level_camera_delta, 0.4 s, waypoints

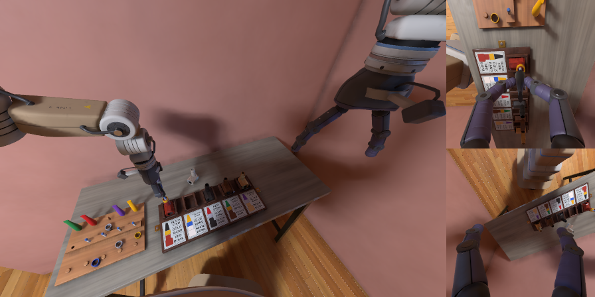R 226 206 224, 0 100 0, -99 0 10, 126, tips 0 -74 146, 0 74 147. L -235 490 304, 0 100 0, -37 0 93, 10, tips 0 13 145, 0 -14 146. Base. Head 6 43. Camera 654, 0 68 73, 100 0 0

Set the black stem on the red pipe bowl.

R501500500500500499500i500500500 L499510501500500501490t500489496i500515494 B500500500
